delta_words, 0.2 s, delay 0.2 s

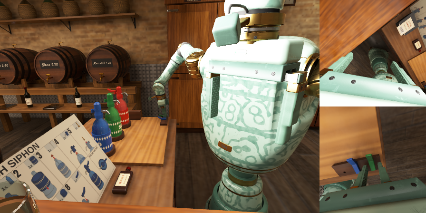R 19 483 1214, 17 99 -2, 10 0 100, 30. L 128 122 272, 0 100 0, -56 0 83, 110. Base. Camera 531, -1 33 95, 100 4 0

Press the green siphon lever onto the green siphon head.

R up 4 close 30 L right 0 B500500500
